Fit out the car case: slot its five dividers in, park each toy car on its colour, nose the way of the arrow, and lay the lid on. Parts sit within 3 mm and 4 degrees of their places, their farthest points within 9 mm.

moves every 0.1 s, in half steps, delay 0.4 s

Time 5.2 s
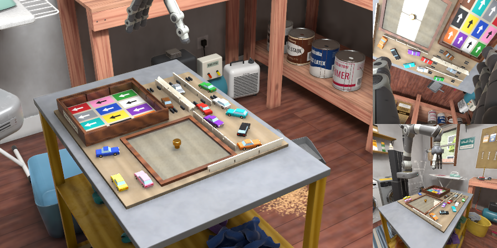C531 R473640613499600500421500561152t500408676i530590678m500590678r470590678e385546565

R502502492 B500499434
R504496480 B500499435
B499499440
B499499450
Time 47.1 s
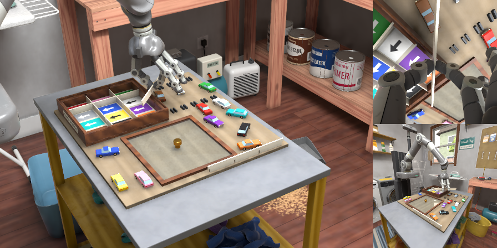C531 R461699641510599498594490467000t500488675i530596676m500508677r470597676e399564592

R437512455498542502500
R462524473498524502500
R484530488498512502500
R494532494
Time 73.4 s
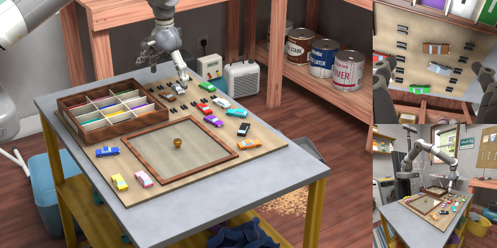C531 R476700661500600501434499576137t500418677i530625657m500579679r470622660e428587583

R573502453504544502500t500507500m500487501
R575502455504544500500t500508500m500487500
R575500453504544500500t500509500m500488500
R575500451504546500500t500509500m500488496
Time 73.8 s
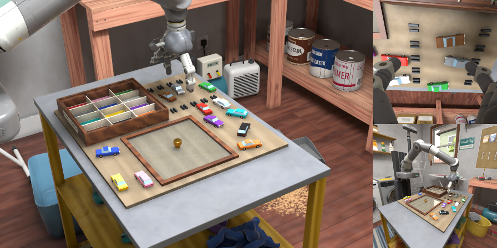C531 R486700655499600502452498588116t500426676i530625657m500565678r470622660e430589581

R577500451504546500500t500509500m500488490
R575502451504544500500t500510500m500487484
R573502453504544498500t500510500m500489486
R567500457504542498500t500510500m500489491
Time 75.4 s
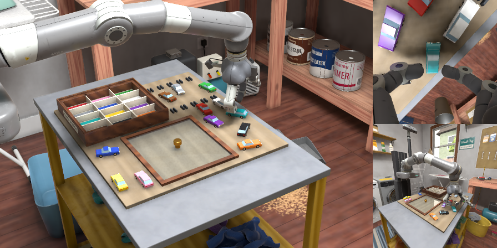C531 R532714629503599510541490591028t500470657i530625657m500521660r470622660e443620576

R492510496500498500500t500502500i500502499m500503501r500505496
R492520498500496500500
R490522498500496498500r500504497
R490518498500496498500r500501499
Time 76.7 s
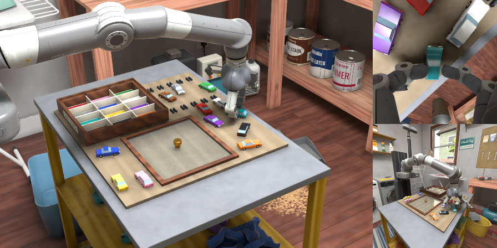C531 R532718629504599510537490592022t500477658i530624658m500521660r470623659e443623577

Rt500500499i500499500m500497498r500501499
Ri500496503m500496497r500498502
Rt500502499i500494505m500495498r500496504
Ri500496503r500495504
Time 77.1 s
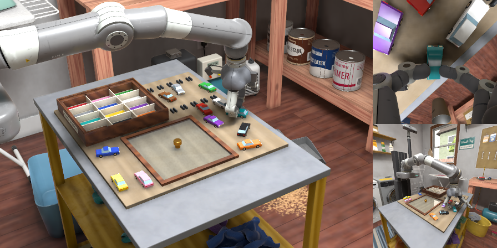C531 R532718629504599510537490592013t500481658i530624658m500517660r470622659e443623577

Ri500498501m500496499r500495504
Rr500495503
R492498496i500502499m500496498r500496503
R492482496
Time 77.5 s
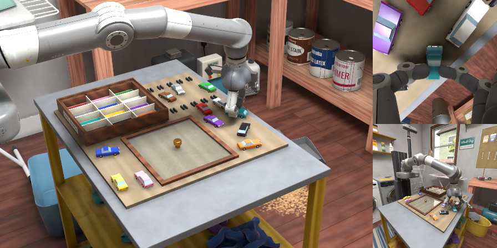C531 R532718629504599510537490592013t500480658i530617664m500516660r470620662e443623577

R490462496t500503499r500495503
R484440496m500496498r500497502
R474432494500496500500e496466492
R460442493500492500500r500497502e494454482
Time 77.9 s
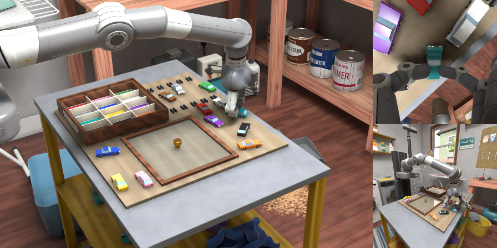C531 R532718629504599510537490592013t500480658i530610669m500516660r470613666e443623577

R446462491500490500500
R436472493500486500500i500499500r500498501
R420482493498482502500
R406494488498480502500i500498501r500499500
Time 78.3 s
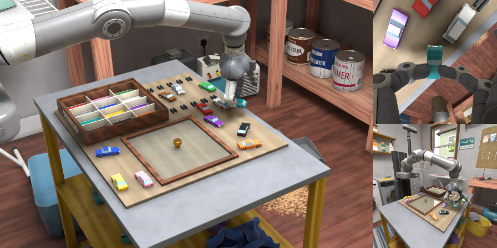C531 R530707629504599510536489593012t500480658i530614666m500516660r470610668e442612574

R398500488498478502500i500495503r500498501
R386500486498476502500i500494504
R372500486498472502500
R362500486498470502500e466450475
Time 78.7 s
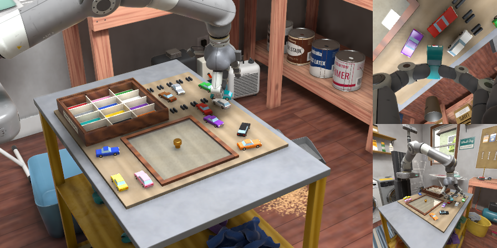C531 R517700628503599510526490596012t500480658i530613667m500516660r470607670e437594566

R360500486498470502500
R360500486498470502500
R360500486498470502500
R360502486498470500500
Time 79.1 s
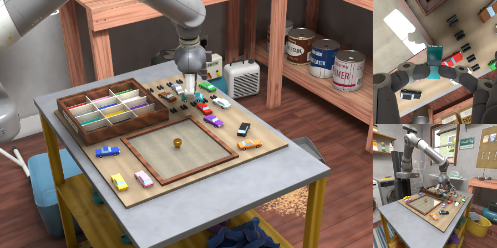C531 R492700625502600509508491599012t500480658i530607670m500516660r470605671e429578560

R362502486498470500500
R360500488498470502500
R362500488498470502500
R374502488498472502500
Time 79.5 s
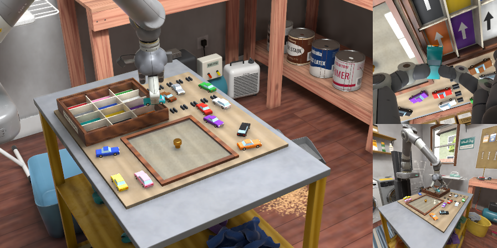C531 R462700622500600508485493599012t500480658i530607670m500516660r470605671e417564555

R390504488498476502500
R422514493498484502500e502502514
R454524497500490502500
R482532498
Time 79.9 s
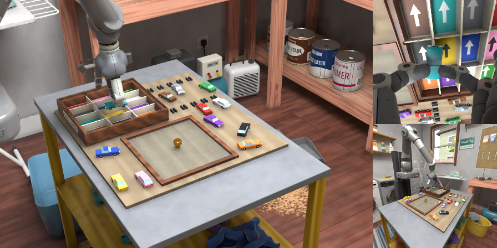C531 R432700619499600506462494592012t500480658i530607670m500516660r470605671e404554556

R494532498
R498520500500500500500
hold
hold
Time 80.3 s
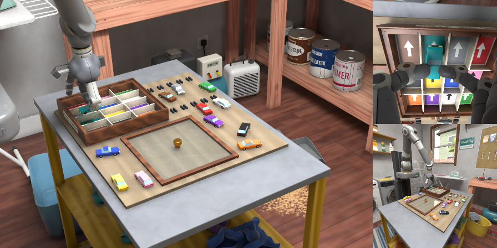C531 R414703617498600505450495587012t500480658i530607670m500516660r470605671e399552559

R498500498
R498502498
R498512498
R498522498
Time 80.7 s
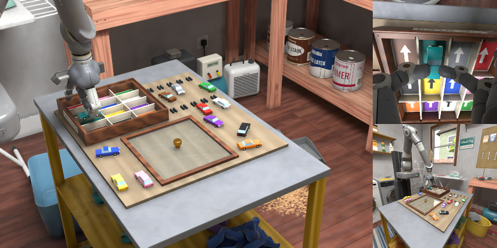C531 R414707617497600505450495586012t500480658i530606670m500516660r470605671e402554561

R498526500
R498526498
R498522498
R498514500
R498508500
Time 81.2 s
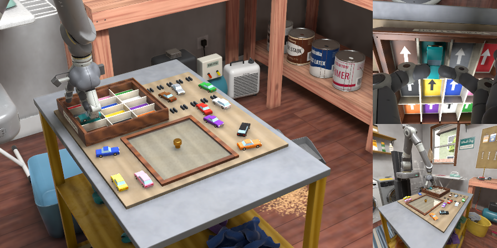C531 R414710617497600505450494586012t500480658i530606670m500516660r470605671e404556564

hold
hold
Rt500502499i500499500m500498499
Rt500499500i500499500m500499500
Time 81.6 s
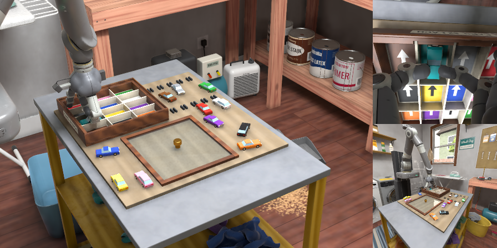C531 R414714617497600505450495586012t500480658i530606670m500516660r470605671e406557566

Rt500498500i500501500m500502500
Rt500497500i500501500m500503500
Rt500496500m500504500
hold
hold
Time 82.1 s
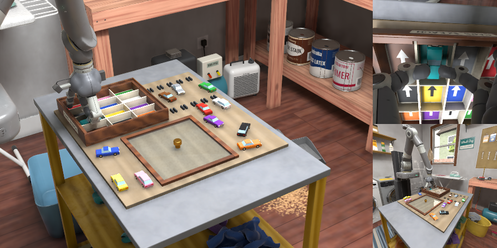C531 R414714617497600505450495586012t500480658i530605671m500516660r470605671e406557567

R498502498t500497501
hold
hold
R498488498t500496501m500501500
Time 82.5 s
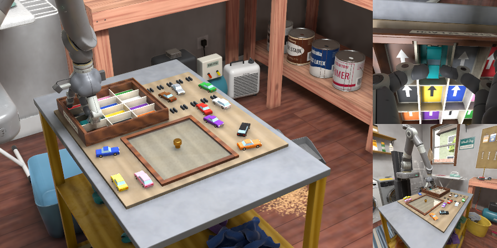C531 R414714617497600505450495586019t500478657i530607671m500519661r470605671e406557567

R498472498
R500462492500502500500t500500501i500507495m500502500r500507496
R506464480500504500500t500502500i500512491r500513491
R519480454500510500500i500514490r500515489
R531494427502518500500i500511491r500512491
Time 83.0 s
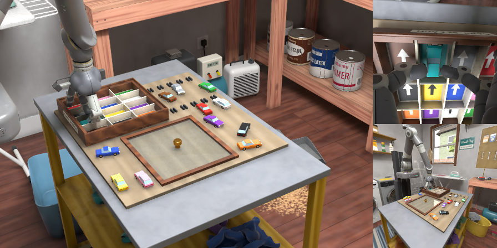C531 R414712617498600505450495586022t500475658i530607671m500520661r470605671e405557566

R544500399502526500500i500507494r500508494
R550502381500530502500
R550502385500528502500i500505496r500501499
R544504401502524500500i500505496r500501499
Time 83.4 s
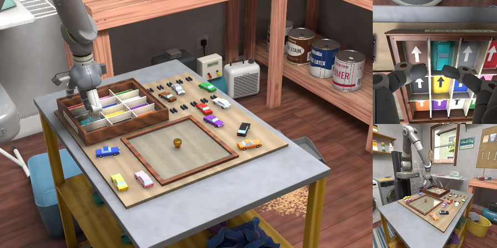C531 R417706610498600505455495589023t500476658i530619662m500522661r470618662e400552558

R529518430500518498500r500502498
R517532458498510500500i500503497
R506538482498504500500
R502534496r500503497
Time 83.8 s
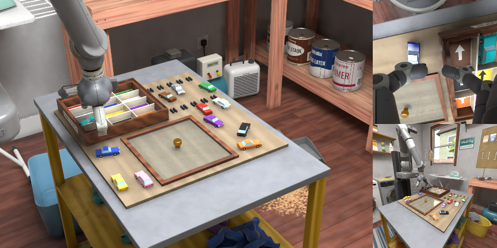C531 R428706586498600507475493596022t500476658i530621661m500522661r470623659e398550543

R498520500
hold
hold
hold
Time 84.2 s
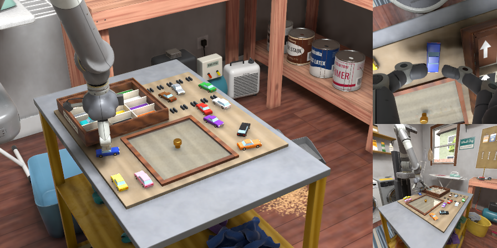C531 R431713578498600507481493598022t500476658i530624657m500522661r470622659e403553539

R498512500
R498522500
R498522500
R498516500
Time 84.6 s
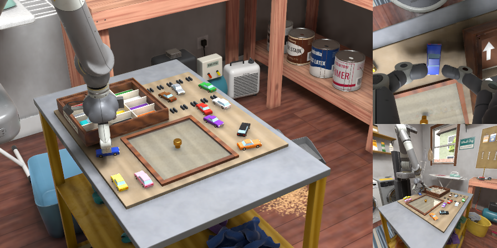C531 R431714579499600507481493598022t500476658i530624657m500522661r470622659e405554541

R498510500
R498504498
hold
Rr500502498
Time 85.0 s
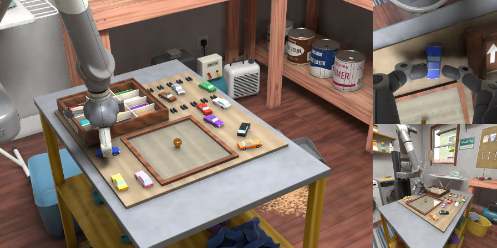C531 R431718579499600507481493598022t500476658i530625657m500522661r470622659e408556543

Rt500504500m500495499
Rt500505500m500494500
hold
Rt500504500m500495500
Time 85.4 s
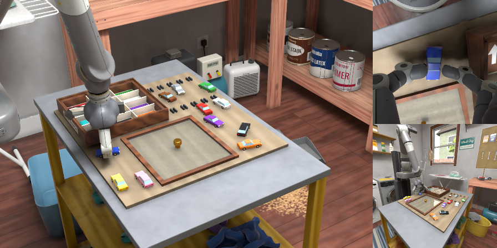C531 R431718579499600507481493598022t500476658i530625657m500522661r470622659e409557544

Rt500503500m500494500
Rt500500499i500499501m500497498
Rt500501498i500494505m500495497r500499501
Ri500493506r500496503
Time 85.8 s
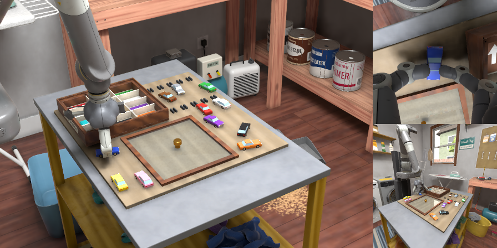C531 R431718579499600507481493598013t500480658i530625657m500517661r470622659e409557544

Ri500492506r500495504
Rt500503499i500492506r500494505
Rr500493505
R498500498
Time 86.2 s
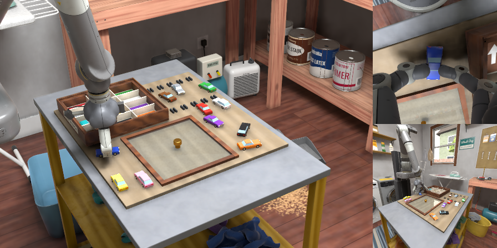C531 R431718579499600507481493598013t500480658i530622659m500516661r470621660e408557544

R498484498i500492506r500496503
R496464498i500492506r500494504
R496442502500506498500i500492505r500494504
R496428512500516500500t500502499i500493504
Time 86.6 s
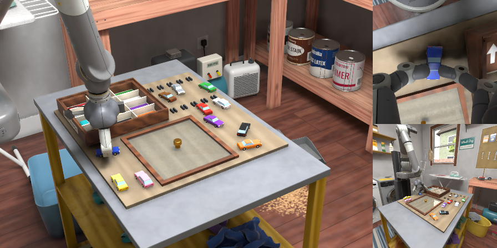C531 R431718579499600508482492598013t500480658i530620661m500515660r470617664e409557543

R495436530500540500500r500496502e456476505
R493454550500564500500r500496502
R493478560500576502500i500499501
R491494562500580502500
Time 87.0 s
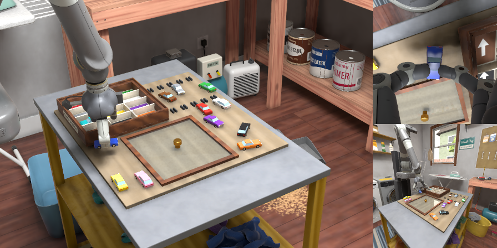C531 R431708579500600507485493599012t500480658i530609669m500515660r470610668e401552540

R491500562502580500500
R491500562502580500500
R491500562500582500500
R491500562500582500500
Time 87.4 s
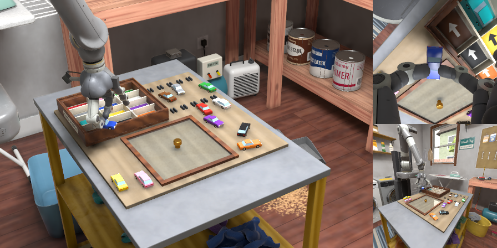C531 R430700590502600506533494594012t500480658i530606670m500515660r470606670e391546546

R491500566502584500500
R491502566502584500500
R491502566500586500500
R491500570500590500500
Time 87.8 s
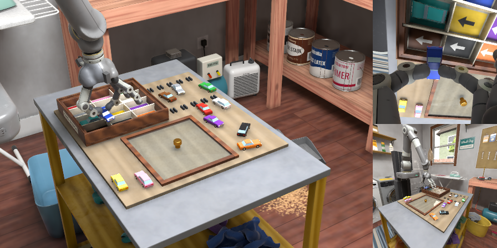C531 R429700604505600503582494557012t500480658i530606671m500515660r470606670e389547559

R489500574502594500500e507526564
R491500576502596500500e507528564
R491502572502594500500e503530564
R491502566502586500500e501530562
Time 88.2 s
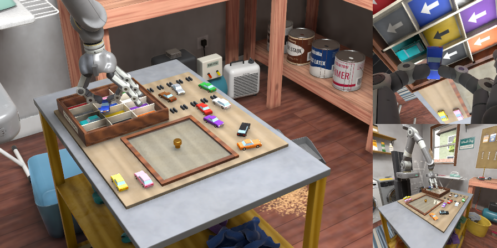C531 R427700619506600499600494494012t500480658i530606671m500515660r470606670e387548572

R493512546502564500500e507530552
R496524528502538498500e515530542
R498532510502518498500
R498530502
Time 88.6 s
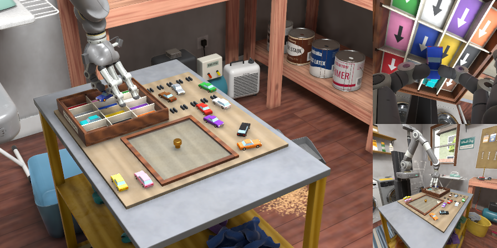C531 R426700635504600496571495430012t500480658i530606671m500515660r470606670e385553585

R498520498
R498508498i500502499m500496499r500501499
R498502498500500500500i500503498r500503499
Ri500503498r500503498
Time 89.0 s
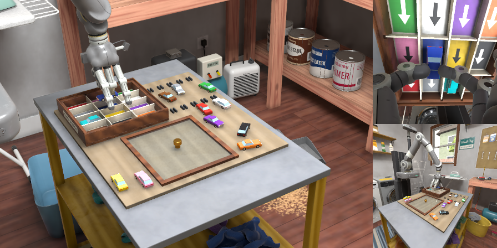C531 R425705641503600496550495414012t500480658i530606671m500515660r470606670e385557593

Ri500503498r500503499
R498502498
R498510498
R498522498r500501499
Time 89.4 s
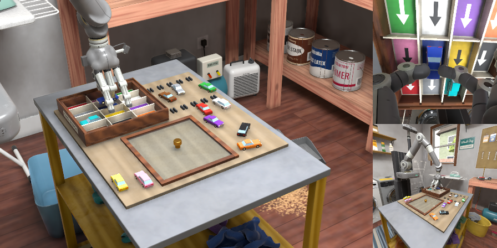C531 R425707641503600496550495414012t500480658i530607670m500515661r470608669e386558594

R498528498500502502500r500502498
R496528498
R498522496500500500500r500499500
R498514498
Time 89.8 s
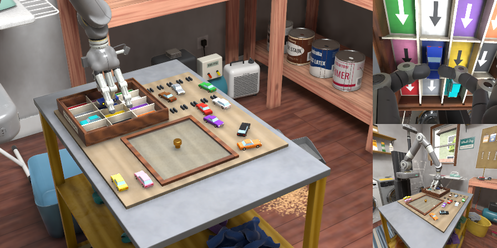C531 R425708641503600496551495414012t500480658i530609668m500515661r470610668e386558595

R498508498
hold
hold
Rm500497498r500501500
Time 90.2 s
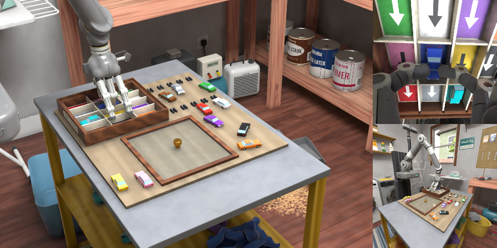C531 R425714640502600496550495414012t500480658i530610668m500515661r470611667e389562598

Rt500501500m500499500r500501500
Rt500499500m500501500r500499500
Rt500498500m500502500r500499500
Rt500496500m500504500
Rt500496500m500504500
Rt500496500
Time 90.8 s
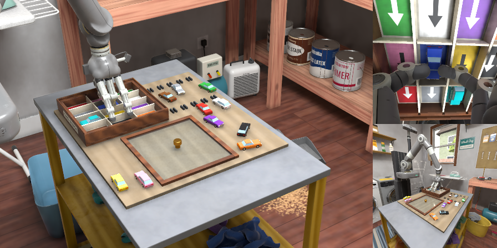C531 R425714640502600496550495414012t500480658i530610668m500515661r470611668e389562598

hold
Rt500497500
hold
hold
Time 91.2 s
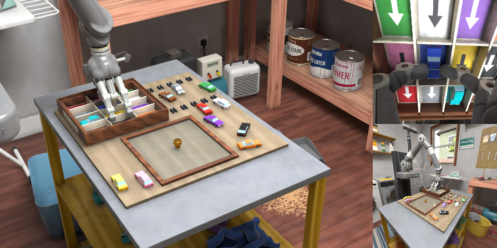C531 R425714640502600496550495414019t500477658i530610668m500519661r470610668e389562598

Rt500498501
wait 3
R498488500m500501500
R498474500t500498502
R502462500500504500500t500501500i500506496m500502499r500506497
R512462504500512500500t500502500i500510493r500509494
R538476515498532500500t500503499i500511492r500511492
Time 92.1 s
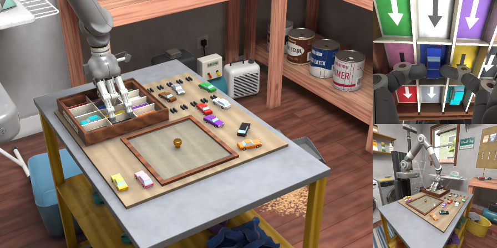C531 R425714640502600496550495414022t500474658i530610668m500520661r470610668e389562598

R566492527498554500500i500509493r500508493
R591502540498574500500i500506495r500506495
R609502546500588500500r500504497
R617502548500596500500i500502498e559584553
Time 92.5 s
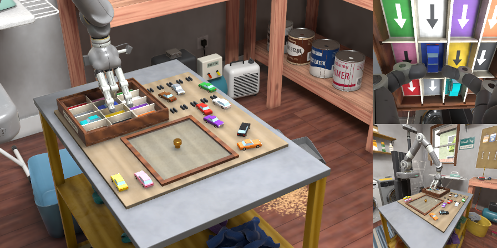C531 R427706641502600496543495410024t500474658i530616664m500521660r470616664e386559595

R617502548500596498500e561592551
R607502542500586498500i500501499
R589504536500572498500r500501499
R560520525502548498500
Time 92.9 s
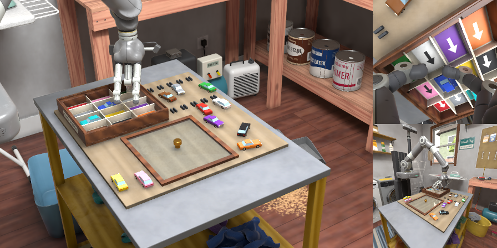C531 R449706650498600494485494401023t500476658i530623658m500522660r470625657e392567603

R532534513502526498500r500502498
R512536502502510498500
R502532500502502498500
R498520500
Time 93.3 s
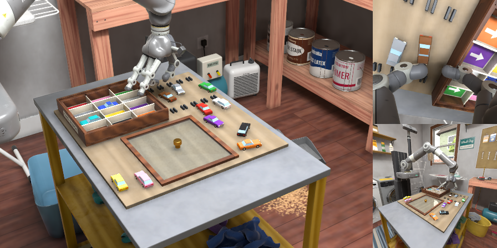C531 R471707660495600494431492428023t500476658i530624657m500522660r470623658e402584611

hold
R496500496
R496500496500500500500
hold
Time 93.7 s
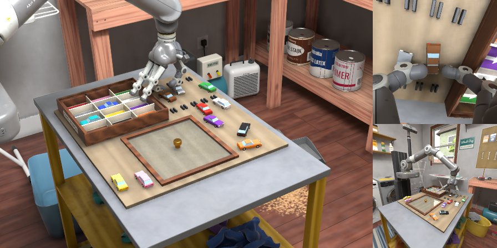C531 R474714661494600495425493434023t500476658i530624657m500522660r470623659e406592614

hold
R498510498
R498520498
R498522498500502500500
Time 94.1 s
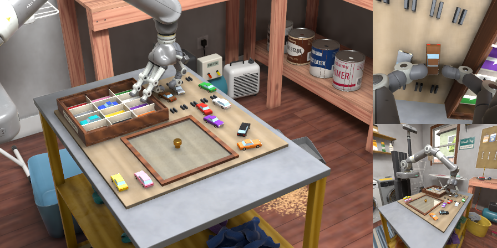C531 R474714661495600495425493434023t500476658i530624657m500522660r470623659e406592614

R498516498
R498508498r500502498
Rr500502498
hold
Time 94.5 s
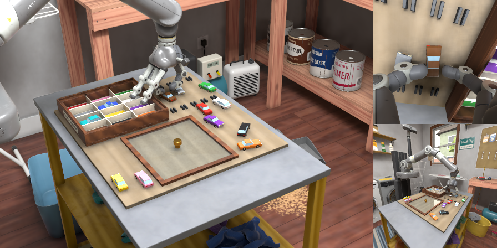C531 R474717661494600495425493434023t500476658i530624657m500522660r470623659e407594615

Rr500503497
Rt500504500m500496500r500502498
Rt500505500m500495500r500501499
Rm500495500
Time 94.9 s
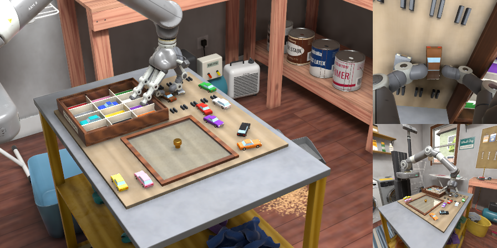C531 R474718661494600495425492435023t500476658i530625657m500522660r470624658e407595615

Rt500504500m500495500
Rt500503500m500495500
Rt500499500m500499500
Rt500500499i500497503m500496498r500499500
Ri500493506m500496497r500496504
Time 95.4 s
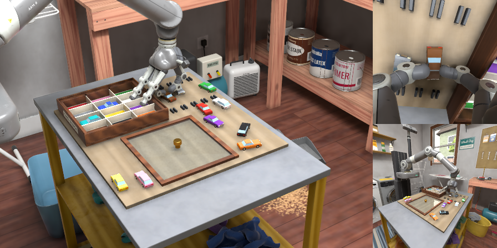C531 R474718661494600495425492435014t500480658i530625657m500517660r470624658e407595615

Rt500503499m500495497r500494505
Ri500493506r500494505
Ri500492506r500494505
Rt500503499i500492506r500494504
Ri500492506r500496503
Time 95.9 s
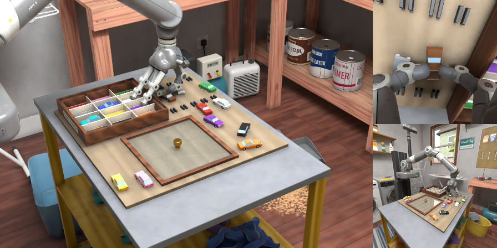C531 R473718661494600495424492435013t500480658i530622659m500516660r470621660e407595615

R500500496i500492505
R500484496r500495503
R498464496r500496502
R492438492500494498500i500497502r500497502
